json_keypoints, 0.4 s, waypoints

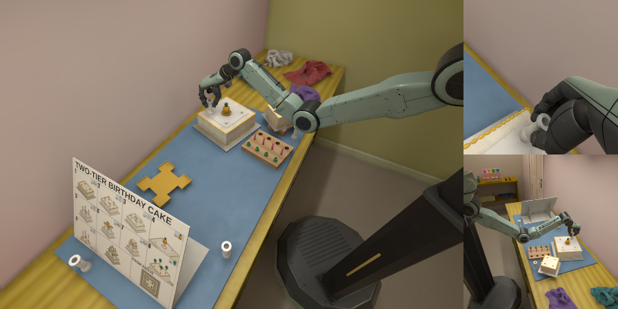R 678 449 162, 3 4 -100, 64 77 5, 13, tips 18 39 148, 33 71 151, 8 71 149, -13 52 68. Base. Camera -168 654 790, 62 -23 -75, -35 -94 -1
{"arm": {"points": [674.5, 444.5, 282.3, 667.7, 436.3, 161.6, 689.1, 461.8, 163.3], "thumb": [18.4, 39.0, 147.9], "index": [32.8, 71.3, 150.8], "middle": [8.0, 71.5, 149.0], "ring": [-13.3, 51.9, 67.7]}, "base": [0.0, 0.0, 0.000]}

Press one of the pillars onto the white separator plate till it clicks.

{"arm": {"points": [674.3, 444.5, 297.7, 659.1, 426.2, 176.4, 697.3, 471.8, 179.3], "thumb": [19.4, 26.2, 148.8], "index": [31.2, 86.2, 150.1], "middle": [8.1, 86.6, 150.0], "ring": [-13.3, 48.6, 76.7]}}
